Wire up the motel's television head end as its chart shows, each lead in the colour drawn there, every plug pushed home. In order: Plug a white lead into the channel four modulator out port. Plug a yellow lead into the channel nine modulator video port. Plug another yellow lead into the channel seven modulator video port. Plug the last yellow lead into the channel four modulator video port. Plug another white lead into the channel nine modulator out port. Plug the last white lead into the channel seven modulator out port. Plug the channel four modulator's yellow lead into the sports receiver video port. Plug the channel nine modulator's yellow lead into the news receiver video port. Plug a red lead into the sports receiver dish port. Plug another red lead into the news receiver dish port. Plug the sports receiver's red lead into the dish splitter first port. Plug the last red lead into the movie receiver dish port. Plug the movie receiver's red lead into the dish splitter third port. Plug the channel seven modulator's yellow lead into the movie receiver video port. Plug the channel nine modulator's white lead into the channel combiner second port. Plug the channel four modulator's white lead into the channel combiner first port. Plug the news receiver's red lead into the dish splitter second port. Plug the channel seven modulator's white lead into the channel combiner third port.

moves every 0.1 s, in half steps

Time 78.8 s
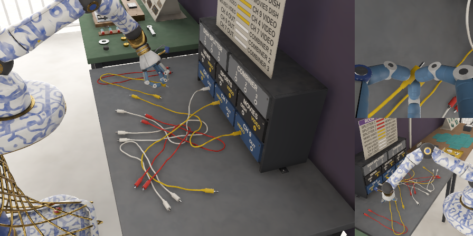C538 R484692560548582469488471405010t500485632i510505631m488507632e428590522

R500496500499498498500
R503474500495490491500
R507452499493482482500
R513442500495480473500
R523448499500480466500t500506496m505493495
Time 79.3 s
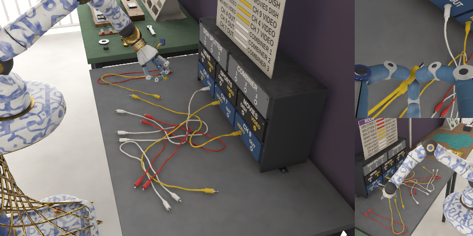C538 R487682560564572474495470405011t500485632i510505631m488507632e424583522

R539470496504478461500i499499500m506493494
R549496496506476461500t500507495i498499499m507492493
R555516501508466470500
R558526507505454481500
R559530511494444492500
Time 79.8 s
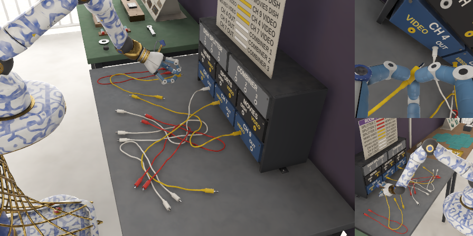C538 R502682562585553501518473406010t500486632i509505630m488506632e424583522

R558530514483440501500e534520459
R557528512477446506500
R553524513477456506500t500507495i500499501m508492492
R543520511485474504500
R532514507494490502500
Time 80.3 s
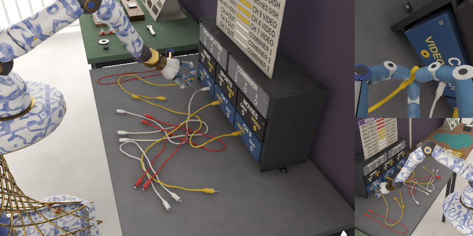C538 R515689566578559522552459425010t500486632i509505631m488506632e430589517

R518508503
Rt500506496i501500502m506492494
Rt500505496i502501501m505494495
R500500500
R501500502
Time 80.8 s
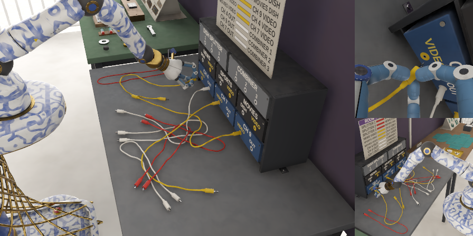C538 R516690566578559522552459425011t500485632i511505631m488506632e431590517

R505498506t500506496
R509498511
R511500509
R509502505
R507504502
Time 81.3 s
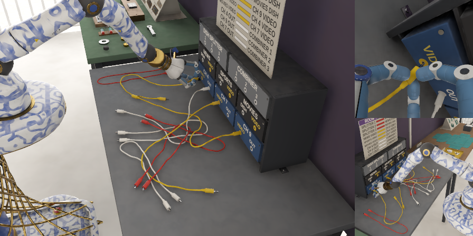C538 R519690568578559522552459425011t500486632i511506631m488507632e431592519

R506504498
R506504498
R506504498
R504504499
R505502496
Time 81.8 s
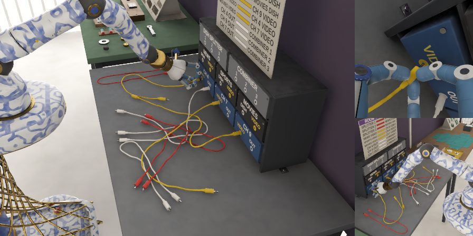C538 R520691568578559522552459425011t500486632i511506631m488507632e432593518

R506504498
R506504498502498499500
R504500499504498492500i499499501m506493494
R503498500506498482500t500507495i498499501m507493494
R501494502508500478500t500508495i497499500m508492493
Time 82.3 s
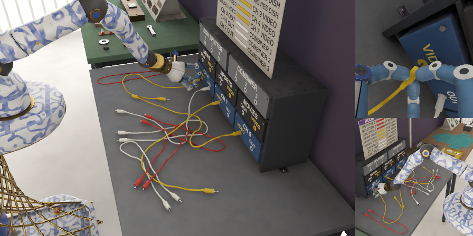C538 R520691568582552525550457424011t500485632i511505632m488506632e434595516

R501492502509500477500t500507495
R503492503508500475500i498499499m507492493
R501492504506500476500t500507496i495498495m507493494
R501492504506500476500
R501490504508498478500
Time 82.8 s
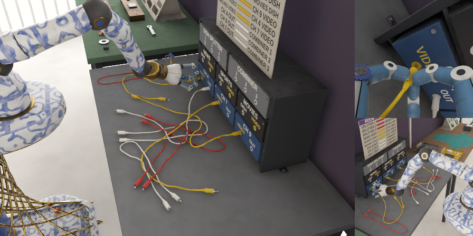C538 R521689568591532527540453422008t500485632i506503628m488506632e436601516

R503494503506498485500i500500501
R506496501t500506496i502501502m507493495
R507498502t500507495i501500501m508493494
R508498504i498499498
R510500502t500506496
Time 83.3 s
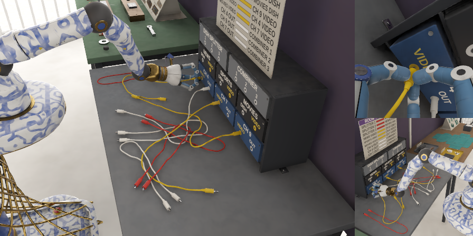C538 R521688569592528528538452421008t500486631i506503628m487507632e437604516

R508502501
Ri500500501
hold
hold
R503498500t500503498i500500499m504496497
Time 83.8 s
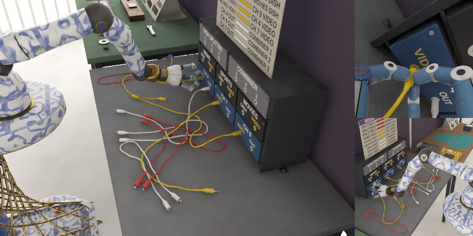C538 R522689569592527528538452421008t500486631i506504629m487507632e437604516

R502498499t500500501m500499500
R496500498t500499500i501500499m499500500
R489502496t500498500i502501500m498501500
R486504496t500498499
R486504496t500501499i500501500m500500499
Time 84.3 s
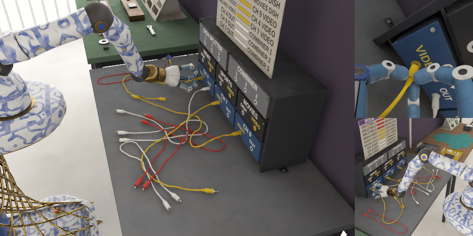C538 R520689568592527528538452421012t500483631i508504628m486508632e437604516

R489504496t500501500i502501501m501500500
R493504498t500501501i504502503
Ri505503504m500500501
Ri504503503
Rt500502501i500500503m502499501
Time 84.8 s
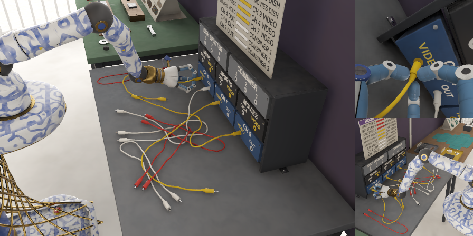C538 R518690567592527528538452421015t500484632i512507631m486508632e437604516

Rt500505500i497498501m504498500
Rt500505501
Rt500505500i496497500m505498500
Rt500502500i498499500m504498500
Rt500501498i497498498m502499498
Rt500504497i494497496m506497496
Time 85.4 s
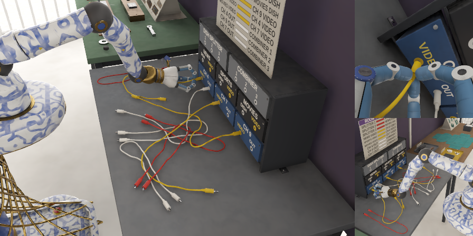C538 R518690567592527528538452421007t500489633i510505634m490506633e437604516

R503498500t500505497
R504498502m506497496
R508498504i494497496m505497497
R514498504
R517498504
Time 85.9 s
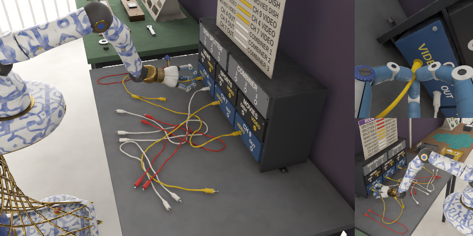C538 R519689568592527528539452421007t500489632i509506633m490506632e437604516

R519498505t500504498
R522498505
R519500505
R518500503
R517504504
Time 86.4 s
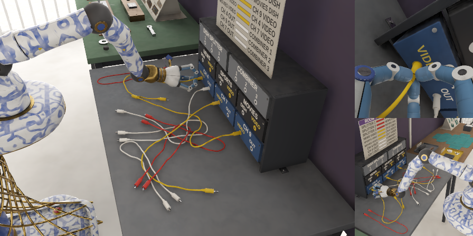C538 R520689568592528528539452421007t500489632i509506632m489506632e437604516

R515502503
R511500501
hold
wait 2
Rt500501500i497498498m503498499
Rt500496500i503501499m498501500
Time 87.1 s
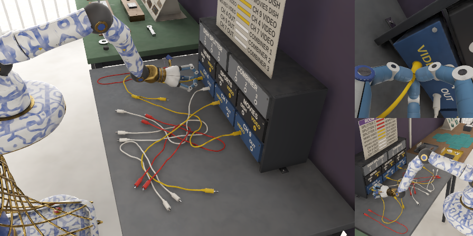C538 R520689568592527528539452421007t500489632i509506632m489506632e437604516

Rt500493501i506503500m495503501
R510500502t500493502i507504501m494504502
Rt500495501i505503501
Rm498502500
hold
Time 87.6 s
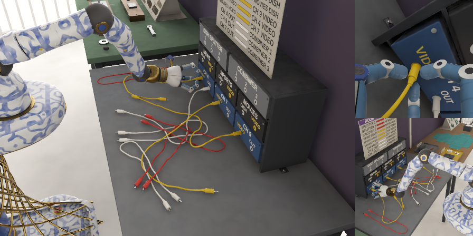C538 R521689568592527528538452421021t500481633i516509633m484509633e437605516

R497498500t500498500i502501500m498501500
R486492496t500497500i503502500m497502500
R472484492
R461470488500502500500m498501500
R456458482
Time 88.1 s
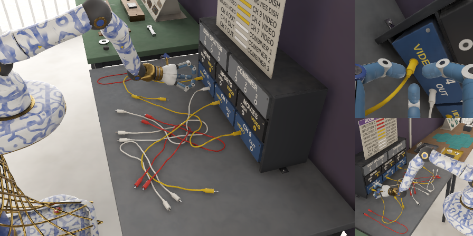C538 R516686567592527528538452421027t500478632i519511633m481511633e436599515

R457452461498506504500
R460452437498512507500
R468460409498518510500
R476472387497524515500
R480478373497528518500
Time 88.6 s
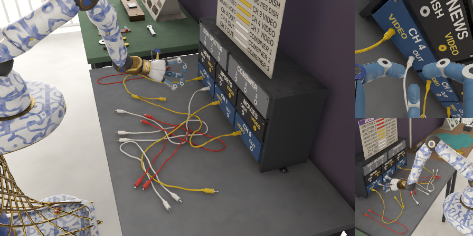C538 R506675547592535516532454417028t500478632i519511633m481511633e430581506

R482480369497530518500
R484482368498534520500
R484484368501536523500
R484486365502536524500
R485488367502538524500
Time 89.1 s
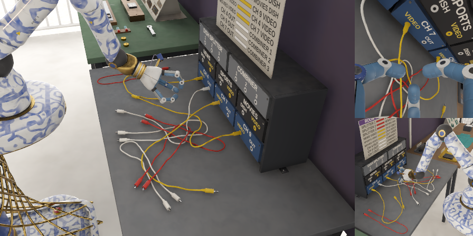C538 R501671510585552490515458410028t500478632i519511633m481511633e421566494

R487490365504538523500
R485492367506538523500
R485498364509538524500e478480464
R487504365508538522500e487488466
R487512365509536521500
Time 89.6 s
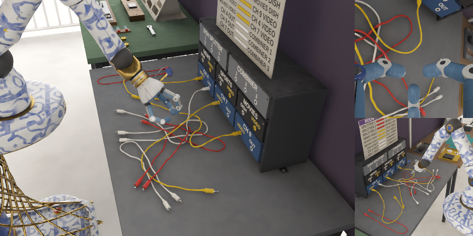C538 R496671473565569468491465407028t500478632i519511633m481511633e414559484

R486520368511534519500
R487528372510530518500
R488536377510528515500
R489542390509524511500
R491548406508518509500
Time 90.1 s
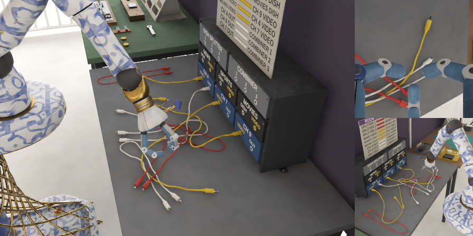C538 R493680439544581461471471409028t500478632i519511633m481511633e419564476

R494546424505514506500
R497544440504510505500
R497536456503506503500
R499528467
R499514483
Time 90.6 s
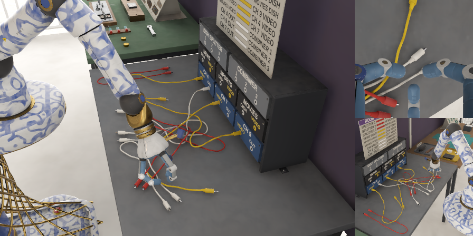C538 R492691424537584460465473410028t500478632i519511633m481511633e425573467

hold
R500500500
hold
R502502499500502500500
R509506492
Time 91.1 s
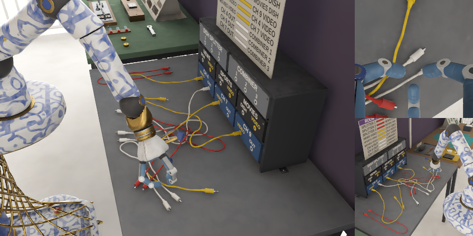C538 R492692423537584460464473410028t500478632i519511633m481511633e426574467

R520512483501502502500
R527520480503502503500
R525526479503502503500
R518526485
R515524490
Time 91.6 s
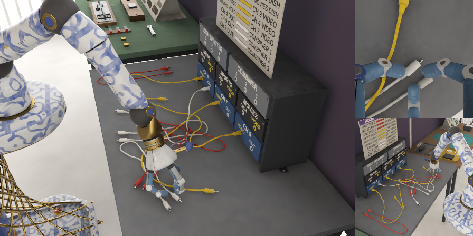C538 R498697419534585461463474411028t500478632i519511633m481511633e428581459

R509520495
R503516497
R502510499
R502508499501500502500t500499501
R500508497t500505501i496497500m503497501
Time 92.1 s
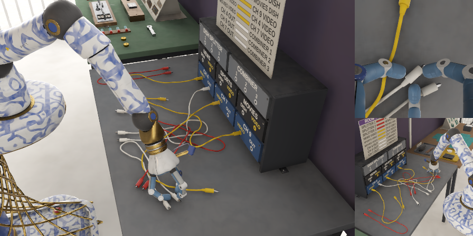C538 R499700418534586461463474411027t500479632i519511633m482512632e430584458

Rm503497501
Ri496497500
Rt500504500i495498500m503497500
Rt500504500i495498500m503497500
Ri495498500m503497500
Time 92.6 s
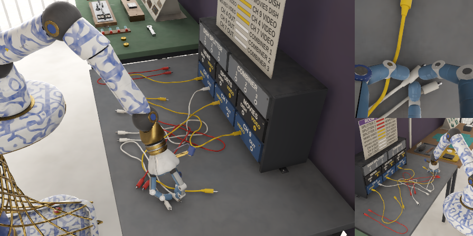C538 R499700418534586461463474411015t500485632i513508633m487509632e429584458

Rt500504501i500500499m503497501
R502508499t500501499i497498498m501498499
Rt500503497i494496496m505496496
Rt500504497i493496497m505495496
Rt500505497i493496497m506495496
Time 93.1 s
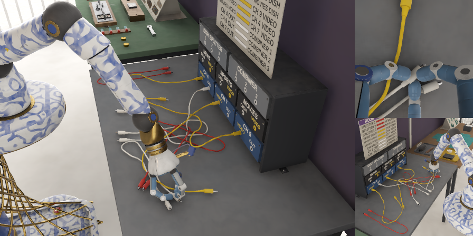C538 R499700418534586461463474411011t500486632i511506631m488508632e430584458

Rm507495496
R502508499t500506496i494497497m507495495
Rm508494495
Rt500507496i495497498m509494494
Rt500508495i495497498m509493493
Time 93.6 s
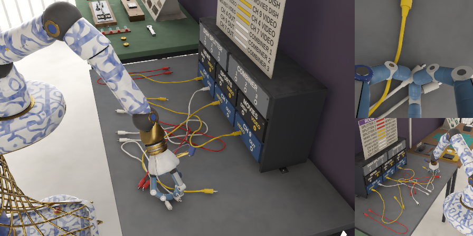C538 R499700418534586461463474411008t500486633i506504628m488508632e430584458

R502500499497500497500
R500488500496500495500
R502468506493498495500
R502450512492496496500t500507495i499499501m508493494
R500458516493496498500t500506496i501500502m506494495
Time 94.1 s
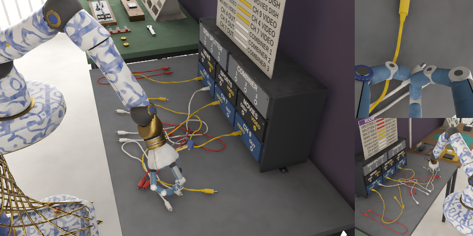C538 R499694419537583458464472411005t500487633i503502626m489509632e429579464

R499480508
hold
hold
R501524492503502500500
R500544484506504501500
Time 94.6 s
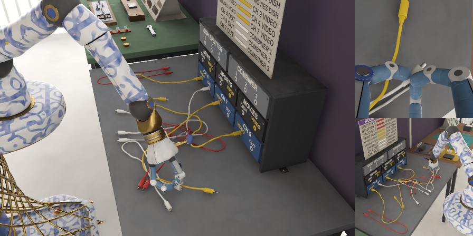C538 R499693420537583458464471411005t500487633i503502626m490509633e429579465

R500534487
R499514493501500502500
R499512498
R500516500t500505497i500500502m504495497
Rt500502499i500500501m502498499
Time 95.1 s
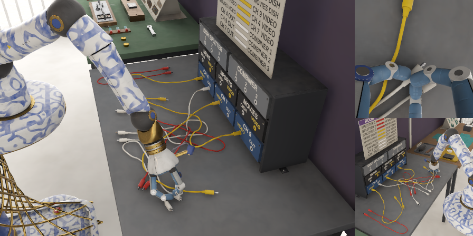C538 R499700418536584459463472411005t500487633i503502626m490509633e431583463

Rt500499500i501500500m499500500
Rt500498500i501500500m498500500
Rt500497500i502501500m498501500
Rt500496500i503502500m497501500
Rt500492500i507504501m493503500
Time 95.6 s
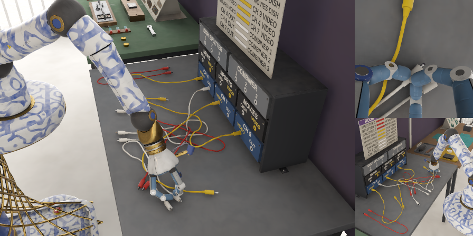C538 R499700418536584459463473411007t500486632i505503626m489510632e431583463

Rt500489500i511506504m489503500
Rt500489501i511506505m488503500
Rt500491501m490501500
R501504502i505503503m492500501
Rt500495502i503502502
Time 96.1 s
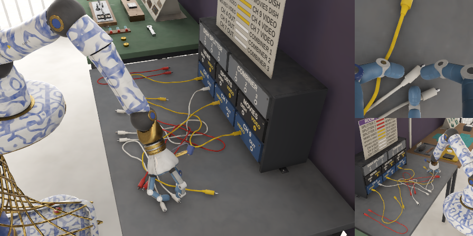C538 R499699418536584459463473411030t500477631i517510631m479513631e431583463

R501502502
R498492504m496499502
R496478508t500498502m497498502
R487466516m500498501
R477460519t500504500m505499500
